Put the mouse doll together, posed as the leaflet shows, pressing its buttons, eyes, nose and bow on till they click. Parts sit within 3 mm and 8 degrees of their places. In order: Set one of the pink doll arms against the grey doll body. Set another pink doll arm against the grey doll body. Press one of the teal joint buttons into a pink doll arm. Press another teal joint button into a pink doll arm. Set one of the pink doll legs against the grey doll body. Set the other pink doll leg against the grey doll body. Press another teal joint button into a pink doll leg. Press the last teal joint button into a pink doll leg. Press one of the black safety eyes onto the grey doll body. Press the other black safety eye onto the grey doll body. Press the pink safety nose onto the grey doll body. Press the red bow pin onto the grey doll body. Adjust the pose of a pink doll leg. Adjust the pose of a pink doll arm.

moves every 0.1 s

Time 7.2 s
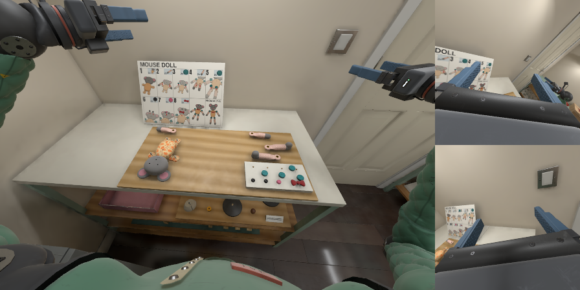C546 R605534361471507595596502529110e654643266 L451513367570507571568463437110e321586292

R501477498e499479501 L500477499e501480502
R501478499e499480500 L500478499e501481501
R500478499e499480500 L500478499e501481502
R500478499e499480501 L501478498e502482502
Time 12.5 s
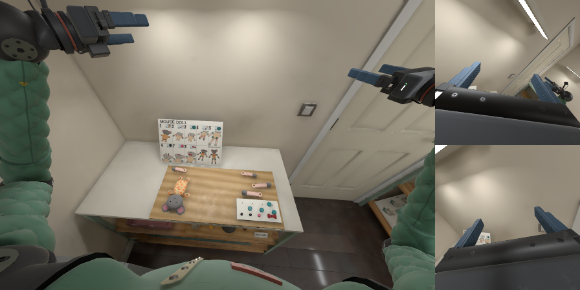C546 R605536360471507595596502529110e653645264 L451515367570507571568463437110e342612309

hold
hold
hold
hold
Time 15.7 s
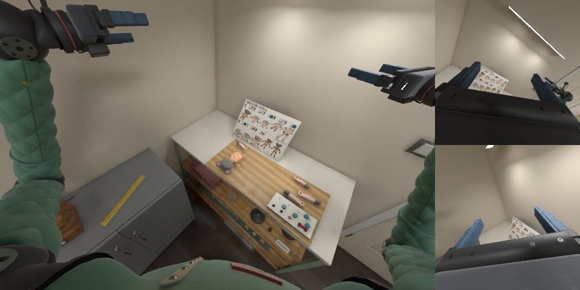C546 R605536360471507595596502529110e653645264 L451514367570507571568463437110e346615312

hold
R498499498500499500500
R495499500500498499500
R491499501501496498500
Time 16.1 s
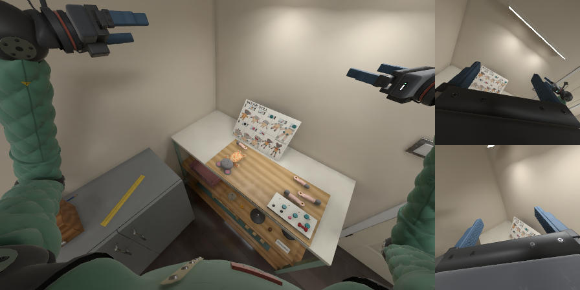C546 R604536360469507595595501531110e653645264 L451514367570507571568463437110e346615312

R487499503501494498500
R482500504501492498500
R478501504501490497500e502494506
R475501503501489496500e505493505
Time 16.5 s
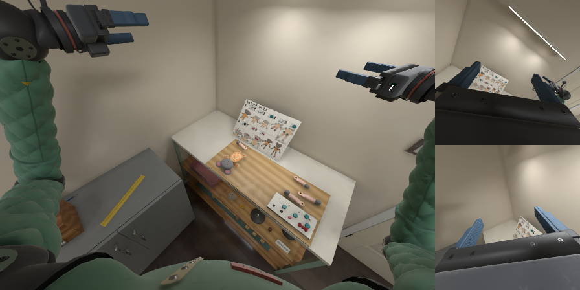C546 R596536363458508590590497543110e653643266 L451514367570507571568463437110e346615311

R472500503502487496500e504493507
R469500504502485496500e503493509
R466501504503484496500e503492509
R464502502503483497500e504492509
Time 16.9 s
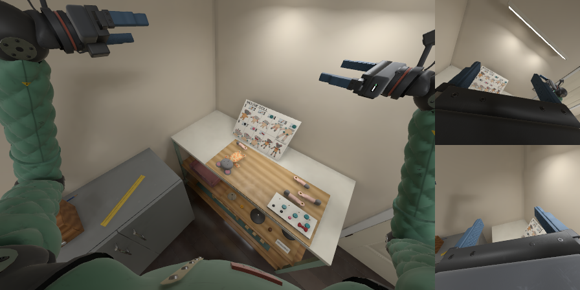C546 R582537365440508580579490561110e655640269 L451514367570507571568463437110e346615311

R463502501503481498500e504492510
R462502500503481499500e504490511
R462502499504481500500e505489510
R463502499504481501500e505489511
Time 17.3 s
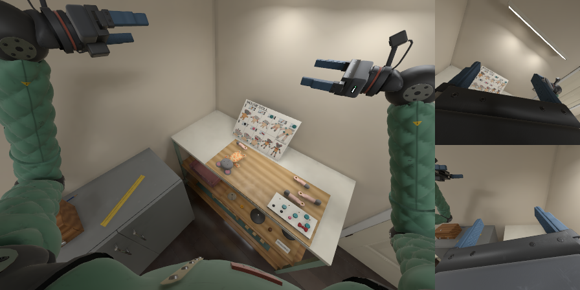C546 R566539365421505561559485579110e658636272 L451514367570507571568463437110e346615311

R464502499504481503500e505488511
R466501499504482505500e505488511
R469502500503483506500e505487511
R471502503502484507500e505487512
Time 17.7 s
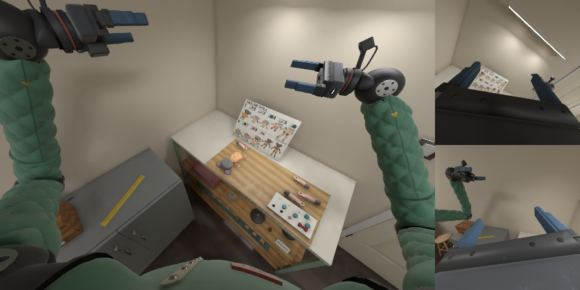C546 R552540366408497539539485591110e661630276 L451514366570507572568463437110e346615311

R474503506502486509500e505486512
R478504509501489510500e505487511
R481506513499492511500e505486510
R485508517498495511500e505485510
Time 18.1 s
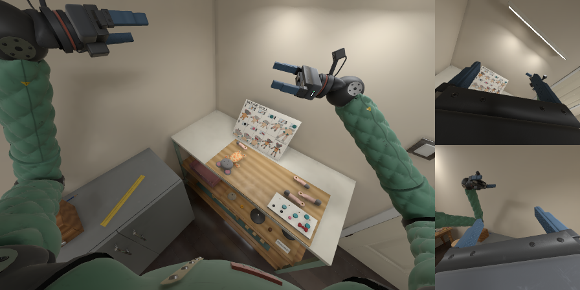C546 R544542370404485525527489596110e664623279 L451514366570507572568463437110e346615311

R489513522496498511500e505486509
R491518528495500510500e504486510
R493521533493503509500e503485511
R492527538492505508500e503485513
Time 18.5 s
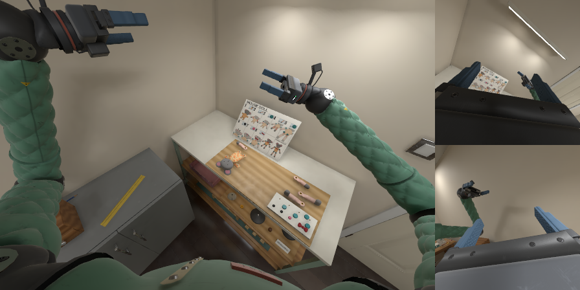C546 R539552384408472528528502596110e667616282 L451514366570507571568463437110e346615311

R490534541490507506500e500486517
R486539544489508504500e495487523
R480541543489507502500e491487528
R475542539489506500500e488486532
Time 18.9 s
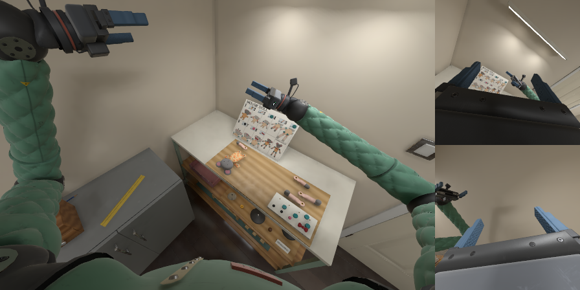C546 R532569403413472541537518591110e666611290 L451514366570507572568463437110e346615311

R471544537489505498500e486485535
R471546533490505496500e485484535
R473550532490505493500e485481535
R476553530489506491500e485480534
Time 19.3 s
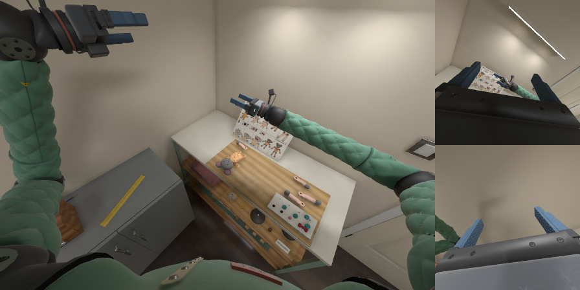C546 R521590417415485550545528585110e661605302 L451515366570507572568463437110e346615311

R480554526489506490500e486477533
R484557524490505488500
R489557522491504486500
R494557519491504485500
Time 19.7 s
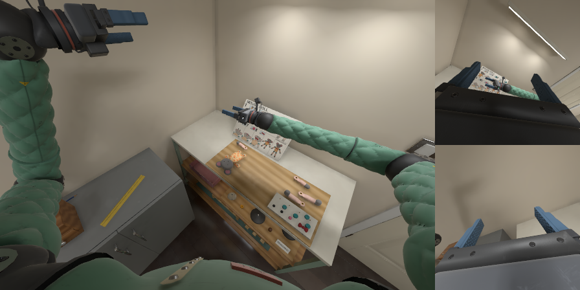C546 R514614427418507556555531577110e656596313 L451514366570507572568463437110e346614311

R499556517491504485500
R505555515491504484500e486472526
R509552513492504484500e485473525
R514556512491504481500e484470526
